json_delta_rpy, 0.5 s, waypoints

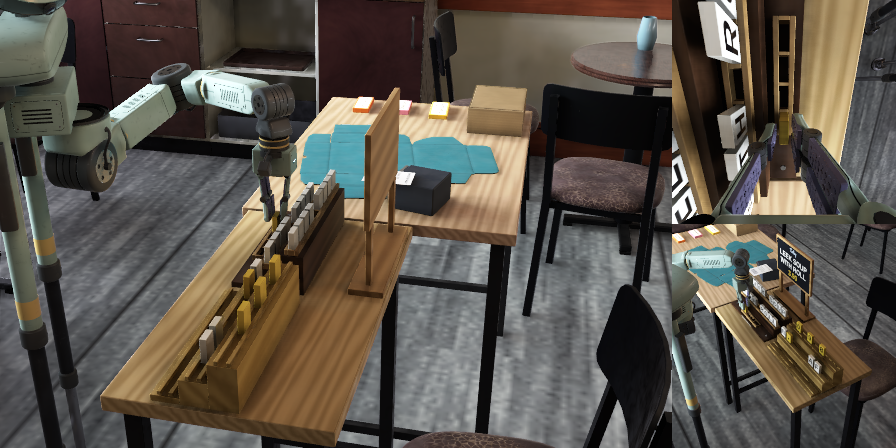R 618 -5 65, 0 0 -100, -91 40 0, 19. Base. Camera 438 -1716 852, 16 89 -43, 98 -18 0

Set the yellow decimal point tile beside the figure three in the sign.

{"arm": {"position": {"x": -17.3, "y": -61.4, "z": 48.5}}}
